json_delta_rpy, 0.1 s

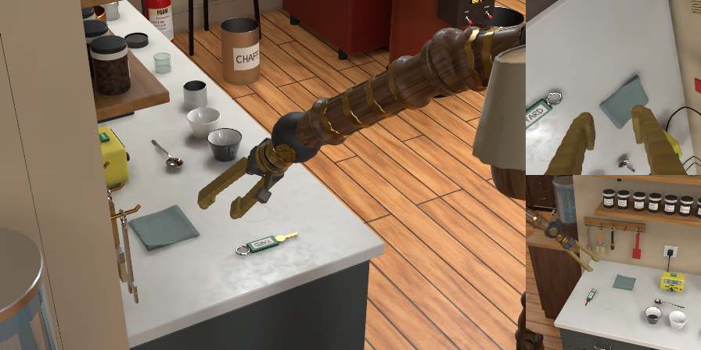R 710 299 1079, 61 22 -76, 29 83 47, 52. Camera -681 920 2160, 74 -38 -55, -47 -88 -2

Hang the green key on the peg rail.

{"arm": {"position": {"x": 1.8, "y": -9.9, "z": -5.8}, "rotation": {"roll": 3.0, "pitch": 4.6, "yaw": -4.9}}}
